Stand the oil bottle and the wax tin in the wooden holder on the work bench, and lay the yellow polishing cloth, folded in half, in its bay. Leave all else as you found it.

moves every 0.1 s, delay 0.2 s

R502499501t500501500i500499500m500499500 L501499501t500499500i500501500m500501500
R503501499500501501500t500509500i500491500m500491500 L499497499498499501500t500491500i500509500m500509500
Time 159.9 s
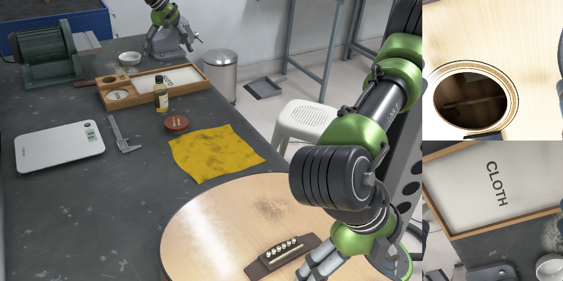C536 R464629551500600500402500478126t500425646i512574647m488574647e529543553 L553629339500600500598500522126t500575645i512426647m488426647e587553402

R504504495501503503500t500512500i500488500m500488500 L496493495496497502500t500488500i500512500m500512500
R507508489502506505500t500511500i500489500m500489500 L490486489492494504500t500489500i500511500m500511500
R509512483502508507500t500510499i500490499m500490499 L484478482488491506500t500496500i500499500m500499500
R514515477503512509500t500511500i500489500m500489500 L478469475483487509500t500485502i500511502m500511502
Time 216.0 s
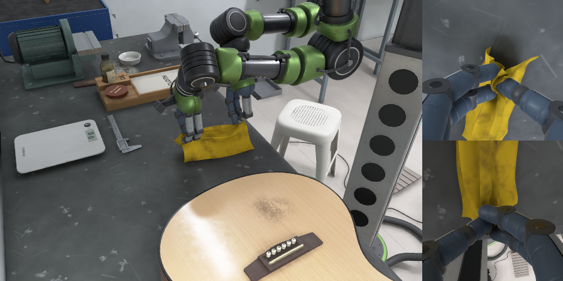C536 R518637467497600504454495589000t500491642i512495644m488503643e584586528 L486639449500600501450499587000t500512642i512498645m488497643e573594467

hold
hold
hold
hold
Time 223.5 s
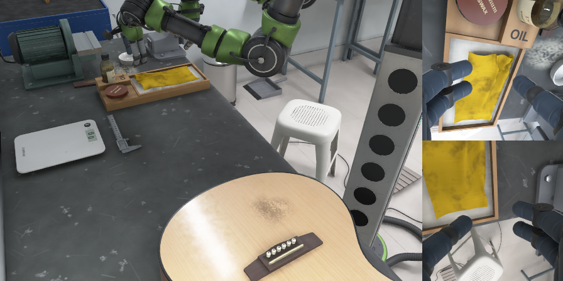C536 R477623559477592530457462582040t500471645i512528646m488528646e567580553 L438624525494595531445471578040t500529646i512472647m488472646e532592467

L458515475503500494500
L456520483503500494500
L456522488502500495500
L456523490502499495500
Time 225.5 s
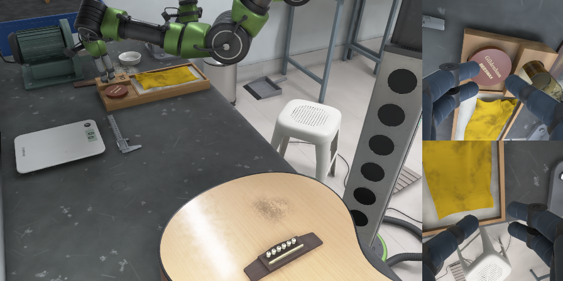C536 R477630562484596521456474586016t500484643i512518645m488518645e564578556 L426628517500598518446485583011t500513643i512485645m488485645e517586469

R500514504494501496500t500492503i500504502m500504502 L536498540485504507500t500484493i500513495m500513496
R500514505494501496500t500493503 L531504543485504507500t500504502i500498501m500498501
R501513505494501496500 L524510542488503506500i500496502m500496502
R501513505494501495500 L516514539490502505500
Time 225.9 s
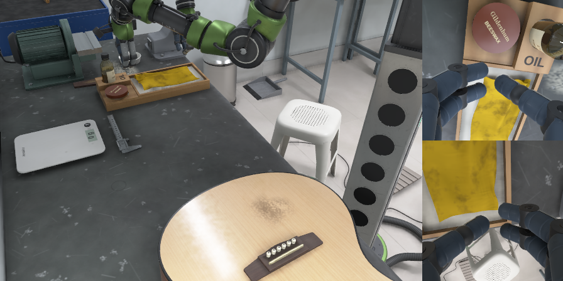C536 R476634563489598515456481588017t500483644i512517646m488517646e561575558 L437628528493600502450495587000t500505640i512492643m488492643e527589474

R501513504494501496500 L508518533
R501513504494501496500 L501520528
R501513504494501496500 L496522524
R501512504494501496500 L494522522
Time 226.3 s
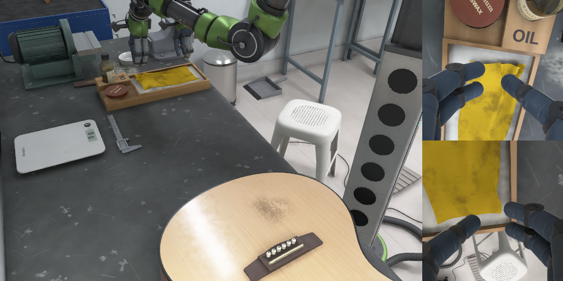C536 R476639564494599508457490590024t500479646i512520646m488520646e557571561 L441634540488599493452501588017t500518646i512484646m488484646e527588480

R501509504495501497500 L494519518
R501507503496501498500 L496515514
L498509509
R502501500499500499500
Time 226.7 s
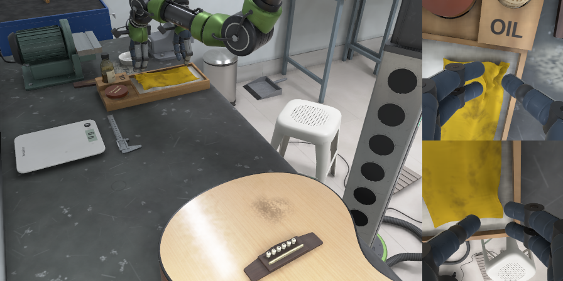C536 R476643565499600502457498590024t500479646i512520646m488520646e552567564 L438641547489599493452501588017t500518646i512484647m488483646e523586484

hold
hold
hold
hold
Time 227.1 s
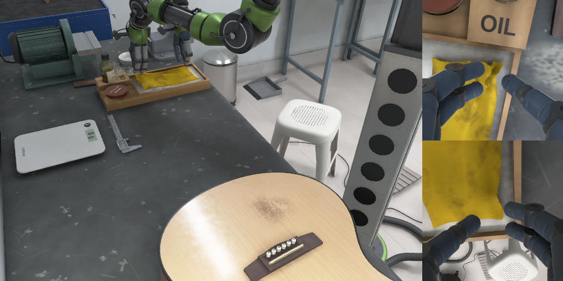C536 R476644565500600501457499590024t500479646i512520646m488520646e551565564 L438642548488599493452500588017t500518646i512484647m488483646e523586485

hold
hold
L500499500
hold
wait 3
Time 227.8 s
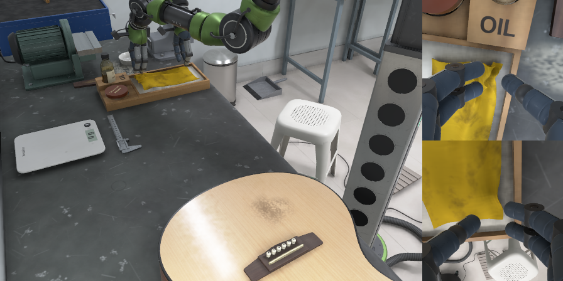C536 R476644566500600501457499590024t500479646i512520646m488520646e551565564 L438642548488599493452500588017t500518646i512484647m488483646e522586485

R502503500e499503501 L501503500e499504501
R502510500e499510501 L502510500e499511501
R502516500e499515501 L502516500e499516501
R501514500e498514501 L501515500e499515501
R501508500e498506501
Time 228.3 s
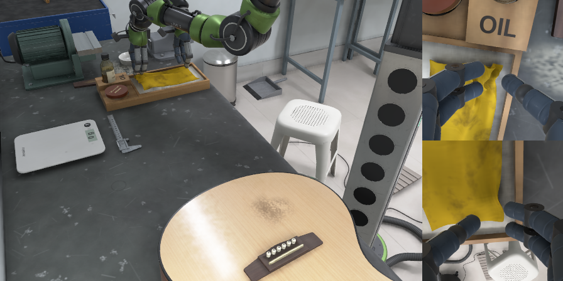C536 R476647566500600501457499590024t500479646i512520646m488520646e552569564 L438646548488599493452500588017t500518646i512484647m488483646e523589485

hold
hold
L502499499
hold
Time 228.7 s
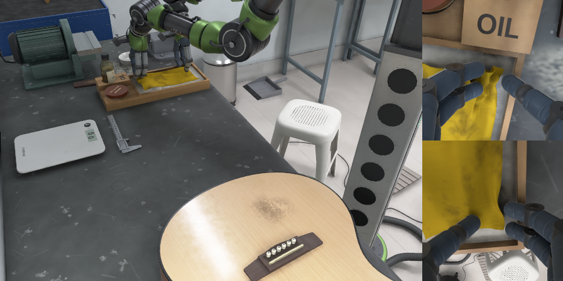C536 R476649566500600501457499591024t500479646i512520646m488520646e551571564 L437648548488599493452500588017t500518646i512484647m488483646e522591485

hold
R502502498 L502502499500501501500
R503505497 L503505498
R503506497 L503507498
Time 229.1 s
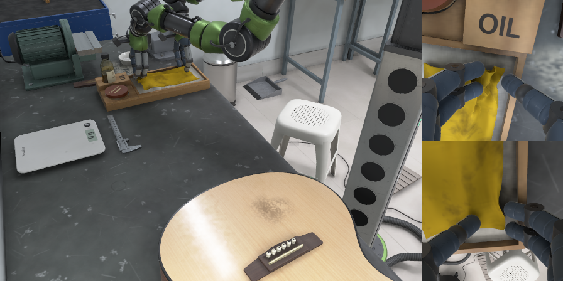C536 R476649565500600501457499590024t500479646i512520646m488520646e551571564 L438648548488599493452500588017t500518646i512484647m488483646e523591485

R503505498 L502505499
L501503500
Ri500501500m500501500 L501501500
Rt500498501i500502501m500502501
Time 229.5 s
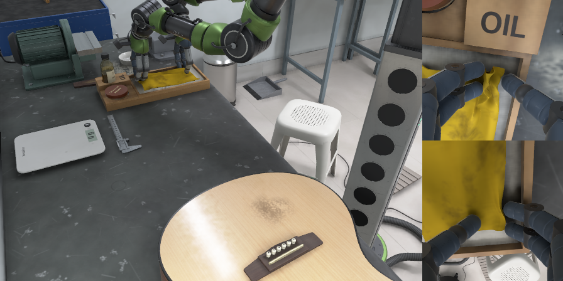C536 R477651565499600501457499590022t500480645i512519646m488519646e551571564 L438650548488599494453500588017t500518646i512484647m488483646e523592484

hold
Rt500497501
Rt500502500i500497500m500497500 Lt500496500i500504500m500504500
Rt500504500i500495500m500495500 L501501500t500495500i500505500m500505500
L500502500t500495500
R502501501i500495500m500495500 Lt500495500i500505500m500505500
R502501501t500503501i500495500m500495500 Lt500495500i500505500m500504500
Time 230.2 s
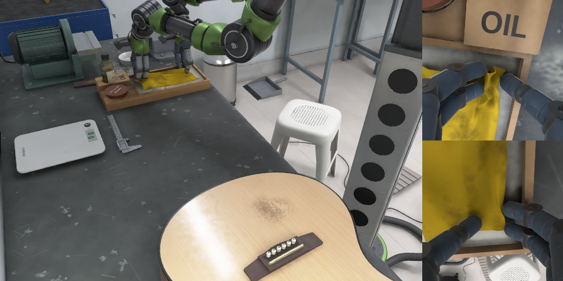C536 R477651564500600501457499590018t500482645i512517647m488517647e551570564 L438650548488599494453500588010t500514646i512487647m488487646e523592484

Rt500503501i500495500m500495500 L501502500t500495500i500505500m500504501
R502502501t500503501i500495500m500495500 Lt500494500i500505500m500504501
Rt500504500i500495500m500495500 L501502500t500494500i500506500m500504501
Rt500504500i500495500m500495500 Lt500493499i500506499m500504500
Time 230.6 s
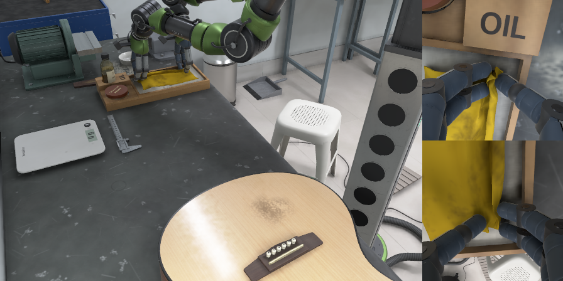C536 R477651565500600501457499590008t500486645i512512647m488512647e551570564 L438650548488599494453500588001t500510646i512491647m488491646e523591484

Rt500504500i500495500m500495500 L501503500t500497499i500507499m500499500
Rt500504501i500494500m500494500 Lt500493497i500506498m500503499
Rt500499501i500494500m500494500 Lt500485492i500512494m500509496
R502502500i500493499m500493499 Lt500478488i500517491m500515494
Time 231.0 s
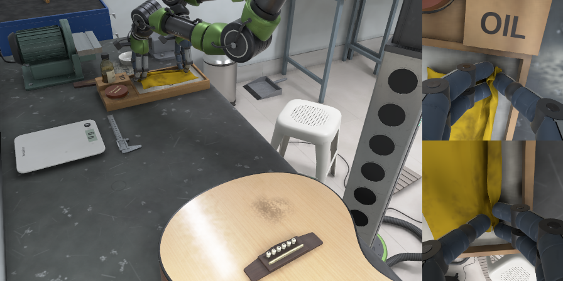C536 R477651565499600501457499590001t500490645i512507647m488507647e551570564 L438650548487599494453500588000t500509647i512493648m488493646e523591485

R502502500t500506497i500494497m500494497 Lt500476486i500519490m500517492
Rt500515494i500489494m500489494 Lm500516493
Rt500522489i500484491m500484491
Rt500522489i500483491m500483491
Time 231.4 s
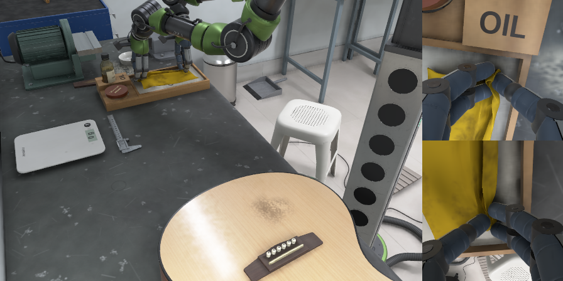C536 R476651565499600501458499591000t500491645i512504647m488504647e551570564 L438651548488599494453500588000t500507646i512493647m488494646e523591485

hold
Rt500521489
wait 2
R502497500 L501498500
R502491500 L501492499
R502482499501500500500 L502482499500500501500
R502472498502500502500 L503471498502499502500
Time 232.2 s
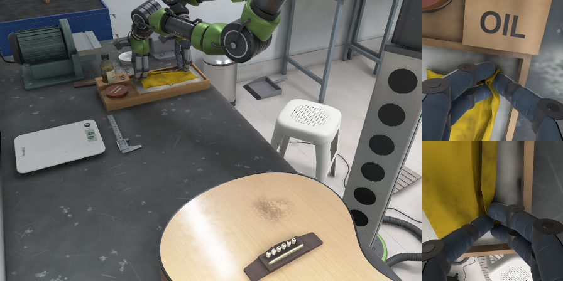C536 R476650565500600501457499590000t500492645i512503647m488503647e552571564 L438650548488599493453500588000t500507646i512493647m488494646e523592484

R503463497503502506500 L504462497503499502500
R505458496504504510500 L505458494503498501500
R508457492505507514500 L506457490503498501500
R510460486504507515500 L509460484503498501500
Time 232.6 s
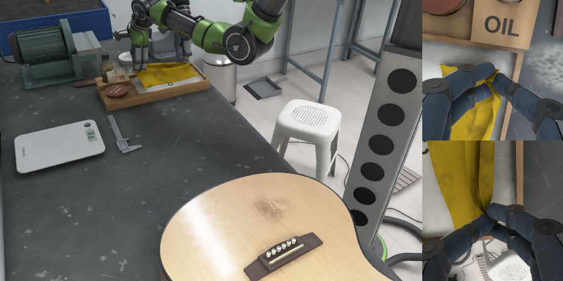C536 R477639564494600504460494591000t500493645i512503646m488503647e558578562 L439639547486599496452497588000t500507646i512493647m488494646e525593483

R515471474502506511500 L514471473503499501500
R519483463500503506500 L519483462502499501500
R523494455 L522495454
R523499452499499499500 L524500451501499501500
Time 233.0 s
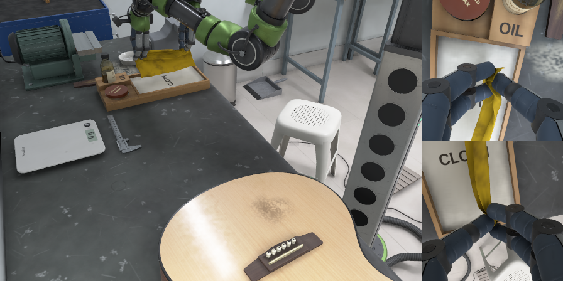C536 R481628556480598508468485593000t500493645i512503646m488503647e570587557 L443628539485599499451493587000t500507646i512493647m488494646e530596477

R524502452499498497500 L524502451
R523503453499497496500 L524502451
R524503453499497496500 L524503452501500500500
R523503453500497496500 L524503452
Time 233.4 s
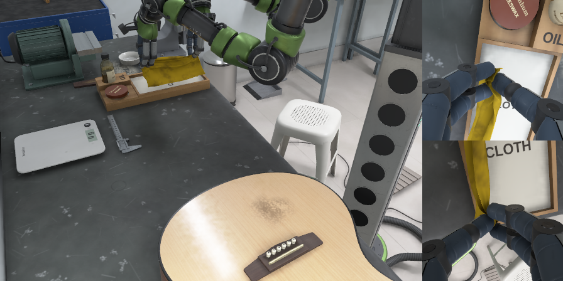C536 R488628539482598507466487593000t500493645i512503646m488503647e577591551 L451628521484599501450491586000t500507646i512493647m488494646e542600467

R522503454500496496500 L523503454
R521502458501496496500 L521502458500499500500
R517502467501497497500 L517502467
R512501477501498498500 L513501477
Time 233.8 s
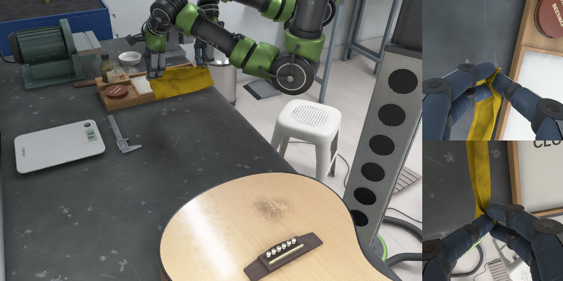C536 R497629522487599508461488591000t500493645i512503646m488503647e580592546 L459629504484599502450490586000t500507646i512493647m488494646e554601461

R507500488 L507500488500500500500
hold
R502500500499500499500
hold
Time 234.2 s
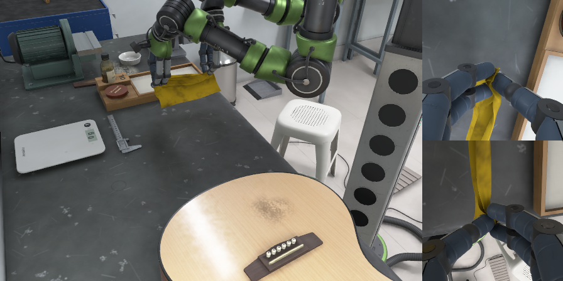C536 R499629517488599508459488591000t500493645i512503646m488503647e581593544 L461629499483599502450490586000t500507646i512493647m488494646e559601459

L502499500
hold
hold
hold
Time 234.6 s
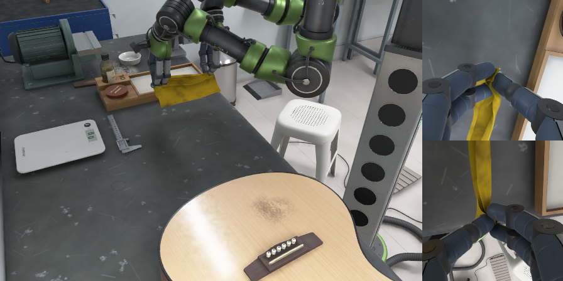C536 R499630517489599507459489591000t500493645i512503646m488503647e581593544 L461630499484599502450490586000t500507646i512493647m488494646e559601459

hold
R499503504501500501500 L499504504
R497508509 L496509509501500501500
R493517518502500501500 L492517517502499502500
R489522526503499501500 L489522525503499502500
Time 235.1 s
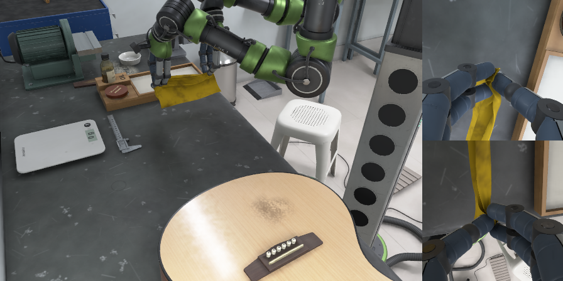C536 R498631518489599508459488591000t500493645i512503646m488503647e580593544 L461631500483599502450490586000t500507646i512493647m488494646e558601459

R485523534503499502500 L486523533503500502500
R483520538503499502500 L483520538503500501500
R481514542 L481513541502500501500
R481508543 L480507543
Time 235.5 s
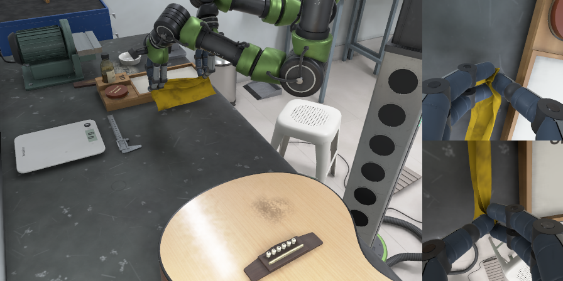C536 R493638529487599511459484590000t500493645i512503646m488503647e578592547 L456639510482598505449486585000t500507646i512493647m488494646e554601461

R481504543 L481504543
R483505541500501500500 L482504541
R484506537 L484506538500501500500
R486508533499501500500 L484507535
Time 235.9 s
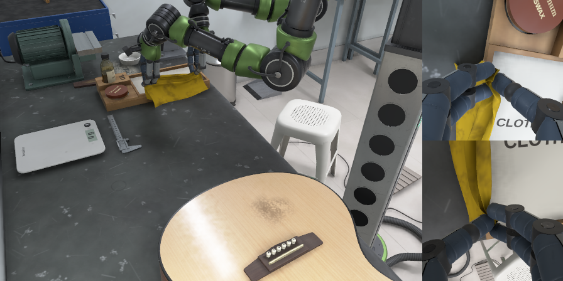C536 R486641544487598512459484590000t500493645i512503646m488503647e573589551 L448642525482598506449486585000t500507646i512493647m488494646e544600467

R487509530499501500500 L486509532499502500500
R489511527499502500500 L487510529
R491512524499502499500 L489511526499501500500
R492511521 L491511523499501500500
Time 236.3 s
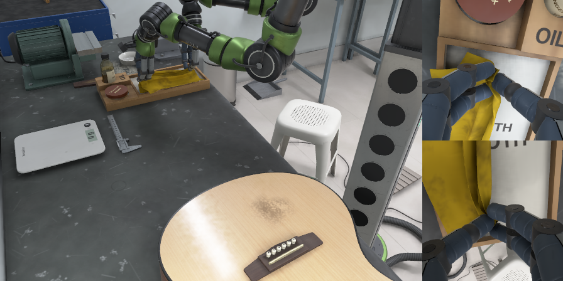C536 R481645555488599511460485591000t500493645i512503646m488503647e567585556 L443645537482598505451487586000t500507646i512493647m488494646e535598473

R493510518499501500500 L493510519499501500500
R495508514499501500500 L494508514499501500500
R498505508 L497504509
L499501504
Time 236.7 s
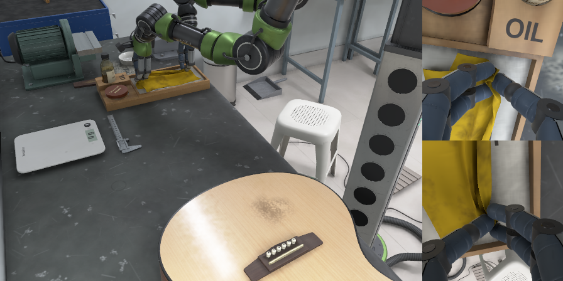C536 R478649562489599509462487591000t500493645i512503646m488503647e563582559 L440649544483598504452488587000t500507646i512493647m488494646e530595478

hold
hold
hold
R500499502501500501500t500519490 L501499501501500500500i500518491m500515493
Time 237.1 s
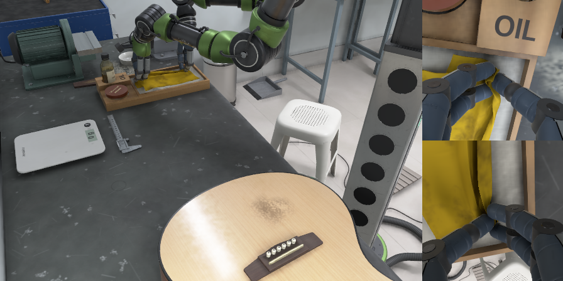C536 R477649562489599509462487592000t500493645i512503646m488503647e562581560 L439649545483598504452488587000t500507646i512493647m488494646e529595479

R499498504503500502500t500510494i500494495m500494495 L500498502503500501500t500488492i500509494m500506496
R498495507506500503500t500492499i500511499m500511499 L499495504506500503500t500507498i500492498m500490500
R498491508509500504500t500480501i500523500m500523500 L498491505509500505500t500521500i500480500m500479501
R498485507510500505500t500476502i500525501m500525501 L499485505510500505500t500524501i500478501m500477502
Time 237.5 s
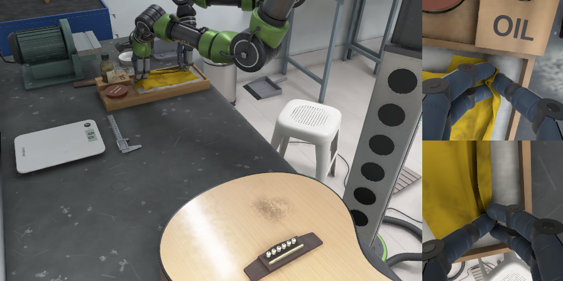C536 R477649564487598512462484591000t500493643i512505645m488505645e563582559 L439649546482598507452485586000t500507645i512493646m488493645e529595478

R499479504509500504500t500482502 L500480503508500504500i500482501m500483501
R503470497506500503500t500493500i500508500m500509500 L500477500501500500500t500508500i500492500m500493500
R506462490504500502500i500502500m500502500 L500477496493500495500t500501500
R509457484502501503500 L502480488486500491500
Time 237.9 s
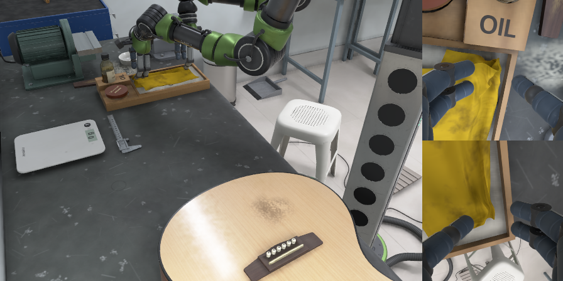C536 R476642566482596523463472589040t500470646i512528646m488528647e565584557 L438643547477596515453476585041t500530646i512472647m488472647e531596476

R510457482501501504500 L505485479481500488500i500501500
R509464484500502505500 L508494472478500487500
R508474488500502505500 L509500470478500487500
R505486493 L511505474480500488500
